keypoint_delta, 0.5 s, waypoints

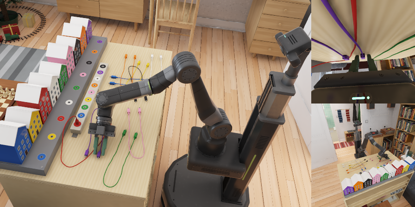R -163 1080 781, -8 65 -76, 99 0 -11, 24. Base. Camera 1962, 5 70 71, 100 -7 0

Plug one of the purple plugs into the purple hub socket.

R499500500524499498477500503 B500500500
